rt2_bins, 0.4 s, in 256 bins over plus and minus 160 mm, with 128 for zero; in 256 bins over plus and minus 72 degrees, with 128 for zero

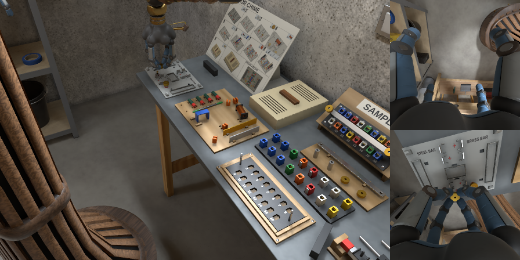R 619 33 82, -1 -1 -100, -100 -10 1, 19, tips 0 -19 179, 19 0 179, 0 20 178, -19 0 179. L 293 655 276, 0 0 -100, 39 -92 0, 195, tips 0 110 179, 110 0 179, 0 -110 179, -110 0 179. Base. Camera -300 -780 788, 61 43 -66, 57 -82 0

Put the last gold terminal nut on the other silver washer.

0 137 156 105 128 128 144 250 128 128 128 128 128 128 128 128 128 128 128 128 128 128 128 128 128 128 0 128 128 128 128 128 128 128 128 128 128 128 128 128 128 128
